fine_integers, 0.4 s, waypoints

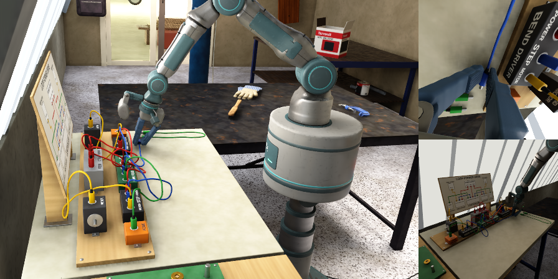R 663 -76 24, 29 -6 -96, 95 11 28, 11. Base. Camera 630 1396 655, -15 -91 -38, -99 13 7
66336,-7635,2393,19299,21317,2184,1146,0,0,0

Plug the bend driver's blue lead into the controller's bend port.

64404,-6807,6942,21531,20648,3167,0,-5,-1,-2
